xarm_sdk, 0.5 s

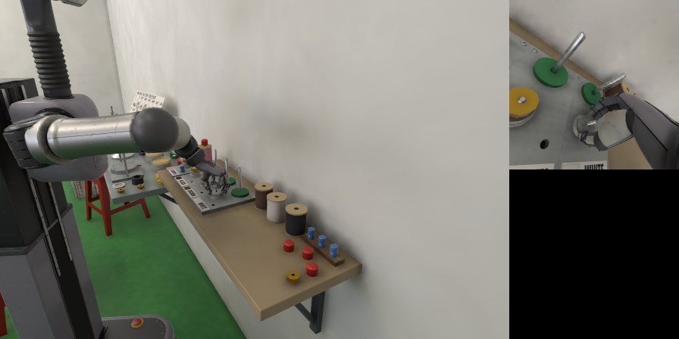R 433 48 33, 1 -1 -100, 100 -8 1, 24, tips 12 20 104, 20 56 105, 5 57 105, -9 37 46. Base. Camera 491 -835 462, 7 92 -38, 100 -7 -1
arm.set_servo_cartesian([432.9, 47.6, 32.9, 179.4, 0.4, 85.3])
arm.set_gripper_position(257)
arm.move_thumb(11.8, 19.7, 104.3)
arm.move_index(20.1, 56.4, 105.2)
arm.move_middle(4.7, 56.9, 105.3)
arm.move_ring(-9.0, 36.6, 46.4)
base.move(0.0, 0.0, 0.0)

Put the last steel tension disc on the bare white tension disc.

arm.set_servo_cartesian([433.8, 46.7, 40.5, 179.4, 0.4, 85.3])
arm.set_gripper_position(307)
arm.move_thumb(11.8, 16.5, 104.4)
arm.move_index(20.0, 59.5, 105.3)
arm.move_middle(4.7, 59.9, 105.3)
arm.move_ring(-8.9, 36.6, 46.4)
base.move(-0.1, -0.1, 0.0)
